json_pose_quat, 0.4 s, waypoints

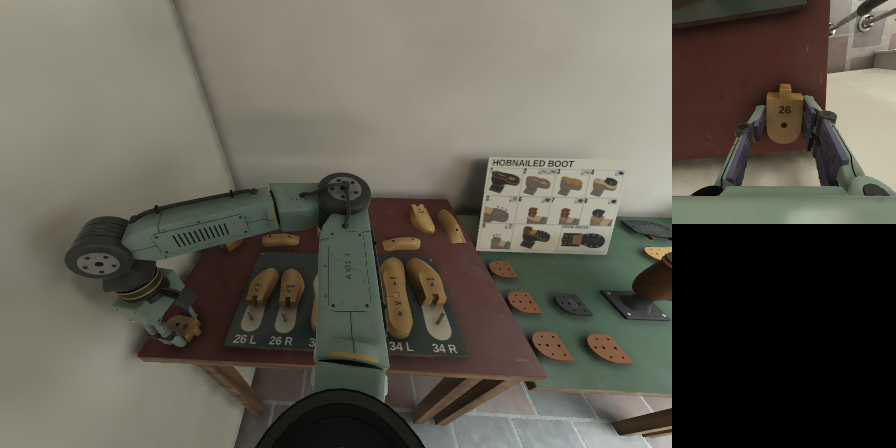R 457 346 863, 0 0 -100, -99 13 0, 43. Base. Camera 240 3 1352, 76 3 -65, 4 -100 0
{"arm": {"position": [0.457, 0.346, 0.863], "rotation": [0.002, 0.661, -0.751, -0.001], "gripper": 0.043}, "base": [0.000, 0.000, 0.000]}

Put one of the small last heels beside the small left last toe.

{"arm": {"position": [0.457, 0.346, 0.877], "gripper": 0.033}}
